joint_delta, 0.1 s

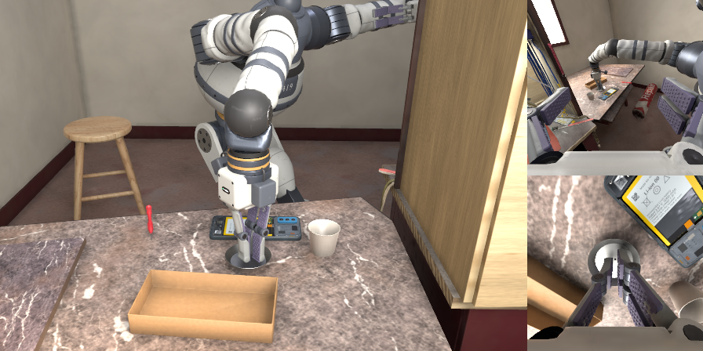R joints 133 11 -57 58 56 -70 -54, 481 -508 22, 0 0 -100, 9 100 0, 6. L joints 141 73 78 120 0 -48 94, 348 88 327, -5 -100 -7, -99 6 -16, 120. Torso joints 345. Camera 972 -960 461, -65 64 -42, 70 71 1

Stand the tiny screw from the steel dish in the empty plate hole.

R497501502498501502500502 L500499500500500500500500
